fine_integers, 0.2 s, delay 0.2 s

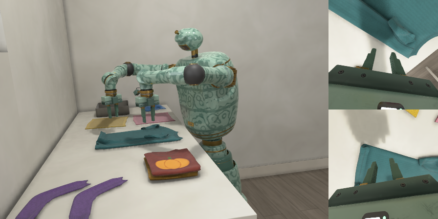R 556 -213 912, -1 -1 -100, -99 -16 1, 33. L 478 89 931, 0 1 -100, -100 2 0, 38. Base. Camera 1086 1330 1282, -48 -85 -22, -86 50 -6
55628,-21299,91202,23781,-20340,16,3302,47762,8859,93144,-21963,22352,32,3808,0,0,0

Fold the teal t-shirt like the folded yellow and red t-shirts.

57213,-22362,90352,26329,-16891,-1,3302,43917,5336,93124,-24921,19049,8,3808,5,11,3
